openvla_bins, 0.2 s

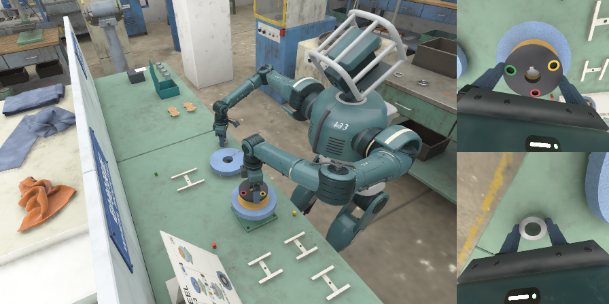R -28 -58 1486, 5 76 65, -20 65 -74, 51. L 93 138 1033, 6 77 63, 11 63 -77, 109. Base. Camera 912, -6 -77 -63

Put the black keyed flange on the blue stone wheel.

128 128 128 128 128 128 93 129 131 129 128 128 129 219 128 128 128
